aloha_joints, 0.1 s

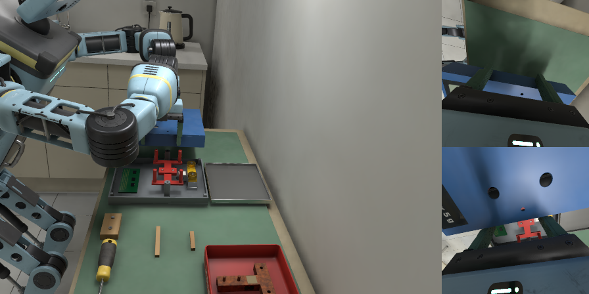R joints 115 31 -75 108 -91 104 -12, 469 -113 929, 0 -1 -100, 100 -1 0, 90. L joints 124 34 -86 109 -86 95 -15, 471 127 930, 0 1 -100, 100 -1 0, 90. Torso joints 358. Base. Camera 462 -1091 1393, 17 88 -43, 99 -14 9
[2.164, 0.592, -1.497, 1.905, -1.494, 1.667, -0.264, 0.82, 2.007, 0.535, -1.307, 1.892, -1.583, 1.809, -0.214, 0.82, 0.358, 0.000, 0.000, 0.000]

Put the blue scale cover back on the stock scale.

[2.166, 0.581, -1.492, 1.906, -1.491, 1.658, -0.254, 0.82, 2.009, 0.524, -1.304, 1.892, -1.581, 1.799, -0.206, 0.82, 0.358, -0.001, -0.032, 0.001]
